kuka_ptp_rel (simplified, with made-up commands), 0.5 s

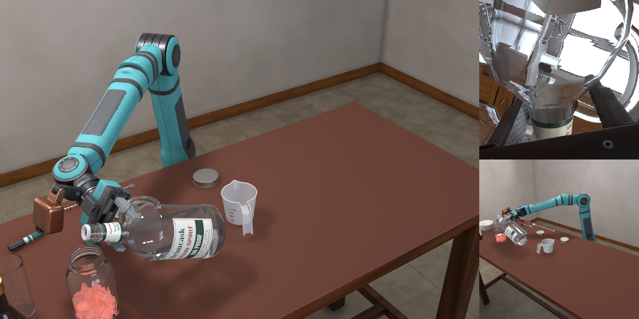R joints 91 6 97 92 55 -47, 227 -790 1115, 80 -59 -10, 41 41 82, 63. Camera 694 -1659 1892, -21 82 -53, 97 23 -2

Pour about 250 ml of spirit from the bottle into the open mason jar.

GRIP(53.1)
